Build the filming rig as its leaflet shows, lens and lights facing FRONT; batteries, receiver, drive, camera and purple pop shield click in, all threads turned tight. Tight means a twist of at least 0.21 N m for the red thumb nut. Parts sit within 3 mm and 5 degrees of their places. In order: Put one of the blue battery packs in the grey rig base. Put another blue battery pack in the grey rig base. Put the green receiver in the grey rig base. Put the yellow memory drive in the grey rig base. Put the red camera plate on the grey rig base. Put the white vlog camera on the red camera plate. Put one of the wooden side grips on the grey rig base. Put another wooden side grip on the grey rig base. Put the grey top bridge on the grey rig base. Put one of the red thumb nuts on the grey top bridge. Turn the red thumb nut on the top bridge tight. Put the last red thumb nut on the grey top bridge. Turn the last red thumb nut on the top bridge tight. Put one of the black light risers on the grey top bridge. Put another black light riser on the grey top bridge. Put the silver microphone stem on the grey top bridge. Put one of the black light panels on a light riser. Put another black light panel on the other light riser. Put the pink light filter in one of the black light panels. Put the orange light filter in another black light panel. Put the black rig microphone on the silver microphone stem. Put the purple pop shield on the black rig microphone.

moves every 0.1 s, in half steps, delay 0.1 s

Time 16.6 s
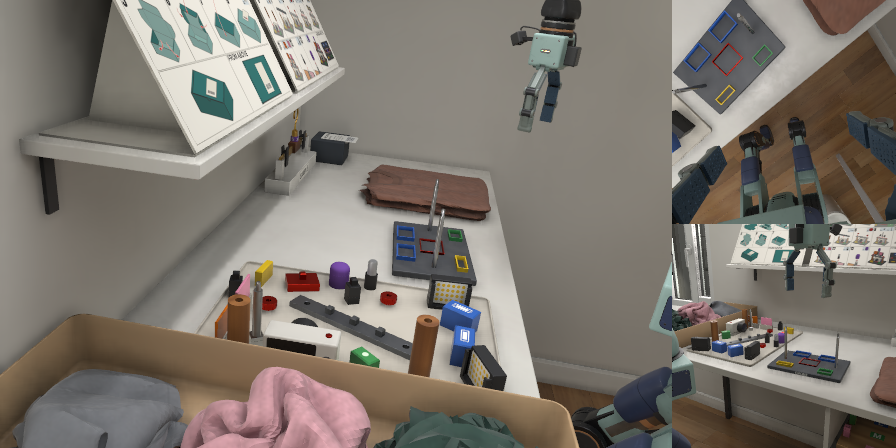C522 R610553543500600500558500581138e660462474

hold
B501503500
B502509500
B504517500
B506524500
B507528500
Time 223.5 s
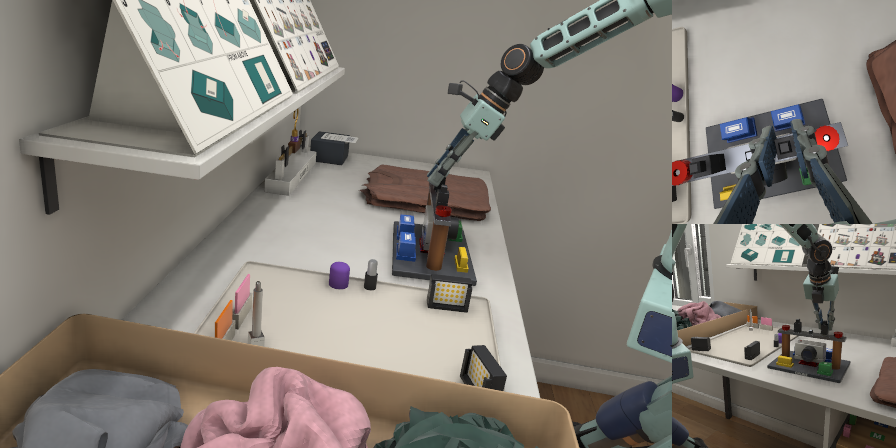C522 R565586551453588506510499599021e656477501

hold
R500502500500498500500
hold
hold
R500502500500500500510
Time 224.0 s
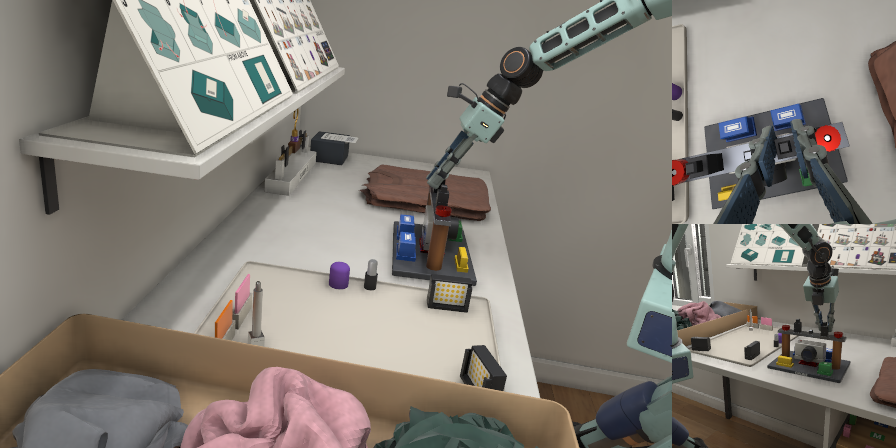C522 R565587551453588505509499600021e656478501

hold
hold
hold
R500488500
R500464500
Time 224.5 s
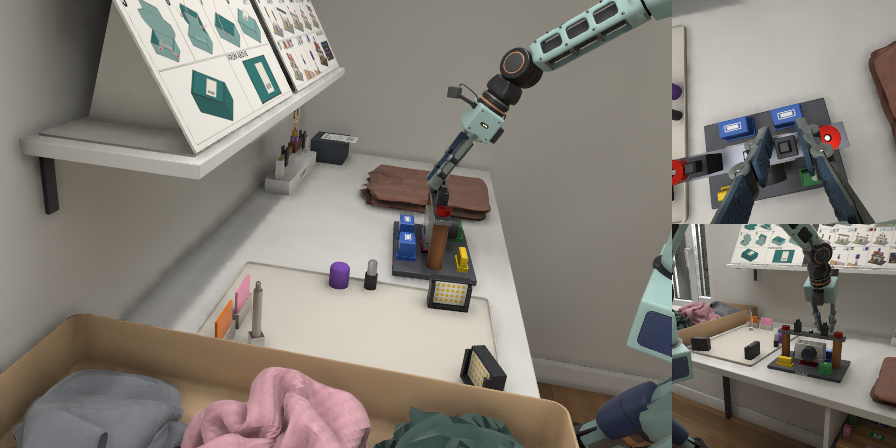C522 R565587551453588505509499600031e656478502

R499448497
R492448492
R480462476
R460480452499500497500
R444494429500502496500
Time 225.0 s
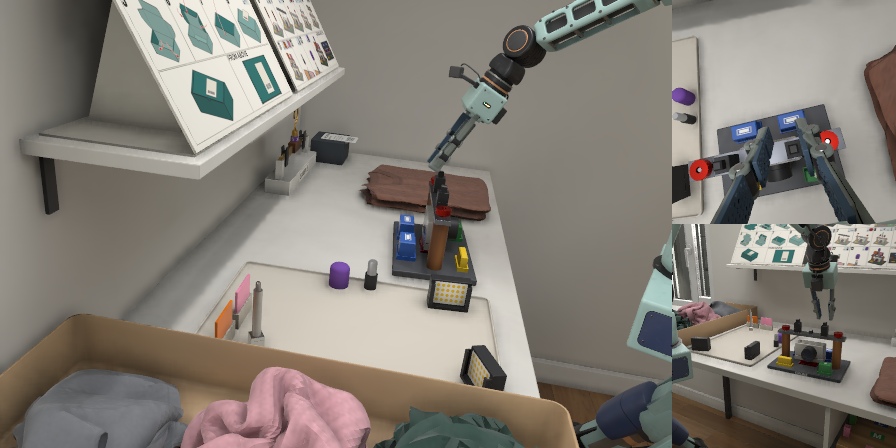C522 R563576548453588506510499600031e656473495

R436504417500502496500
R435510414498500495500
R436512412498500495500
R435512410500500496500
R438510409501502494500
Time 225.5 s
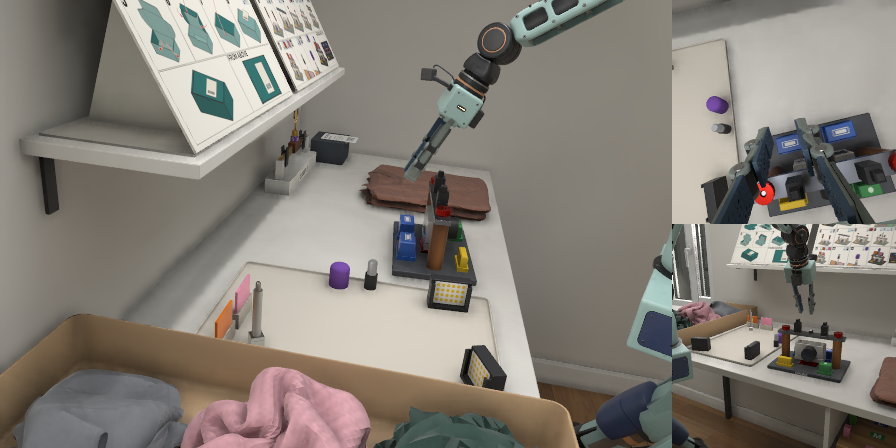C522 R547577526457590505510499599031e643469486

R438512409499502493500
R439512411498500495500
R439512411498500495500e451508487
R439512411
R438512409500502496500
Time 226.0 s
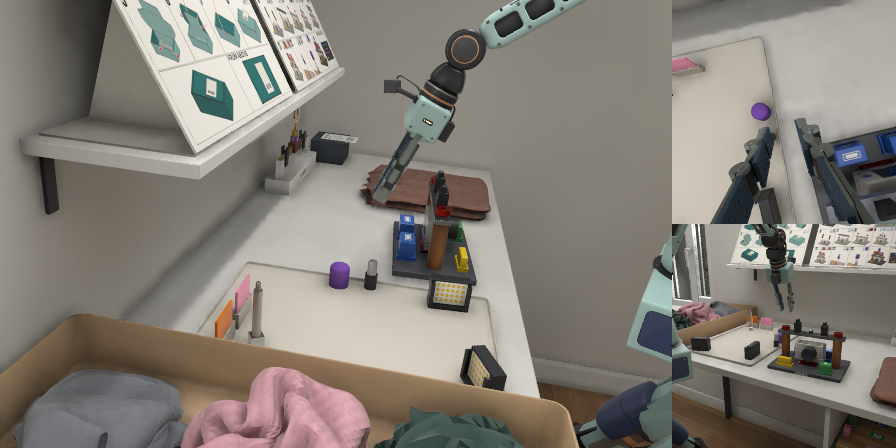C522 R529580501463593505511499599031e628470480

R438512409498502495500
R438512409498500495500
R439512411500500496500
R437510406500500496500
R438510409498502495500
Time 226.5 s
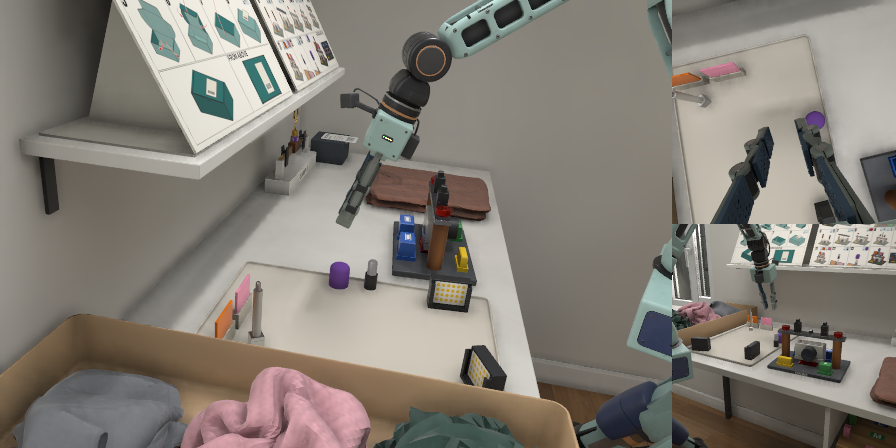C522 R512583476468594505512499599031e611474473

R439510411498502495500
R437510411500500496500e435540473
R435510410500500496500
R437510415498500495500
R446514425497500497500
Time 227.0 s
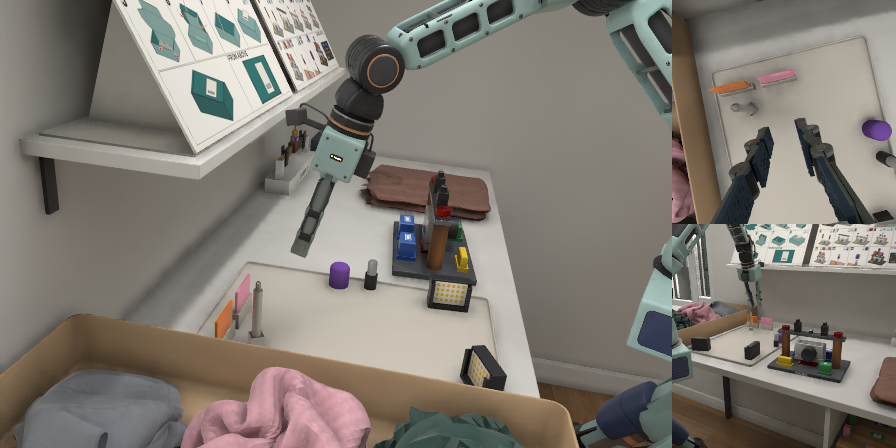C522 R495586451473596505514499599031e593485464

R459518445499500497500
R474514469
R488506488
hold
hold
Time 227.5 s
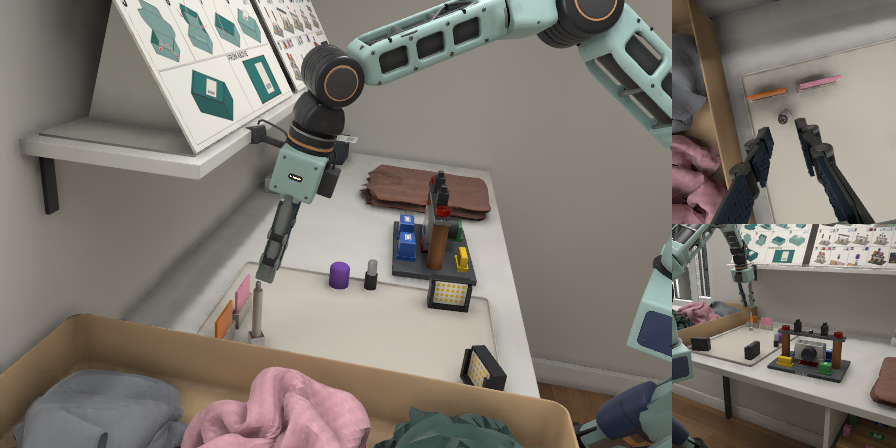C522 R485589438476597504514499599031e582495457

hold
hold
R497508501500502500500
R496518500500504500500
R493530501
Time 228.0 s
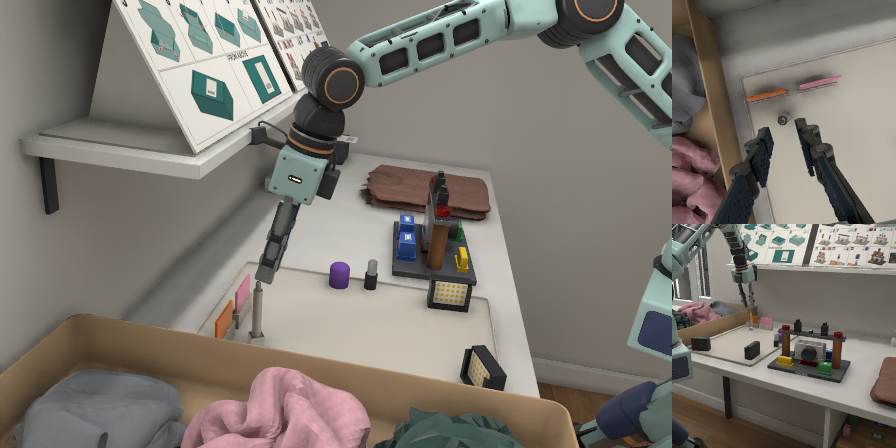C522 R485590438476597504515499599031e582495457

R490540502
R488546501
R488548501
R488542501
R490538502
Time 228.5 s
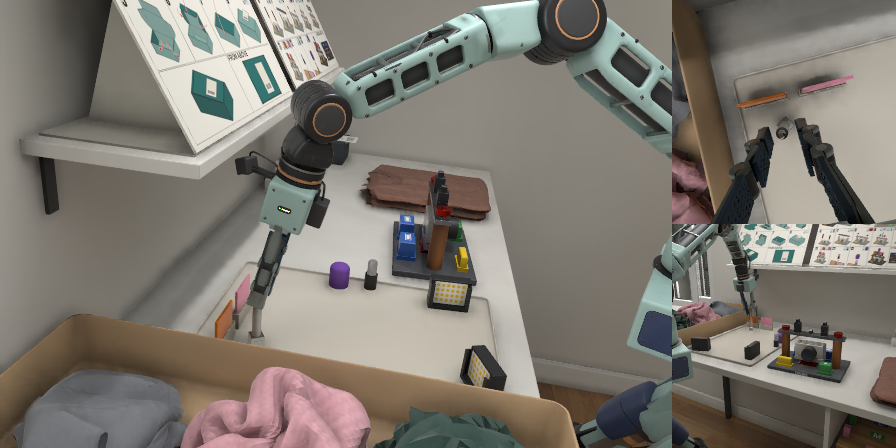C522 R482602439476597505515499599031e578501457

R496522500
hold
hold
hold
R500500500500500500469
hold
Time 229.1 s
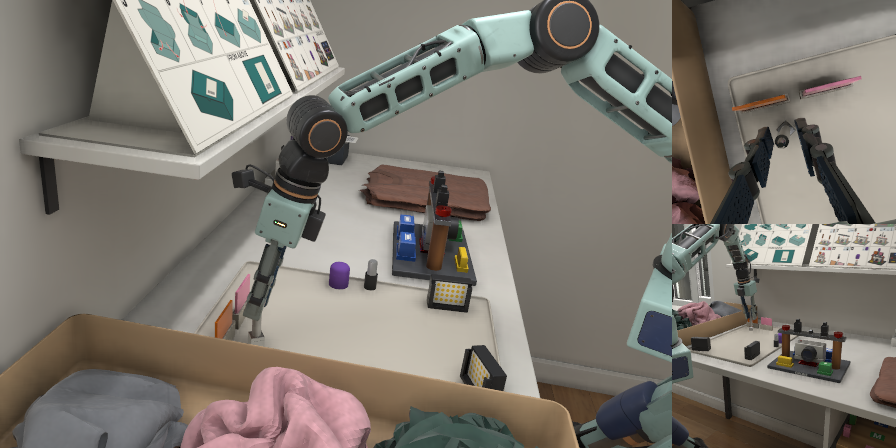C522 R481606439476597505515499599031e576504456

hold
hold
hold
hold
hold
